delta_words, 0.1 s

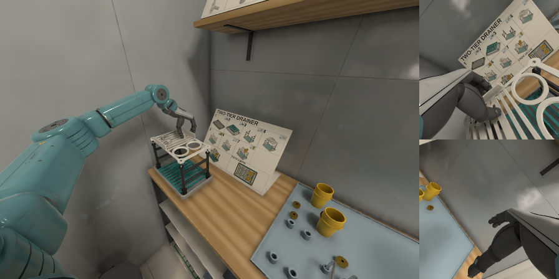R 540 276 43, 27 94 21, 51 -33 80, 96, tips 15 -12 123, 24 105 124, 6 106 125. L -107 298 586, 0 100 0, -72 0 -70, 36, tips 14 -21 124, 23 -72 125, 6 -72 125. Base. Head 34 29. Camera 508, 0 49 87, 100 0 0

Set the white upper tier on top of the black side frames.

R right 0t500500500i499500500m500500500 L left 4 down 9 away 1 tipaway 0 close 15t503468489i498518495m499517494 B500500500
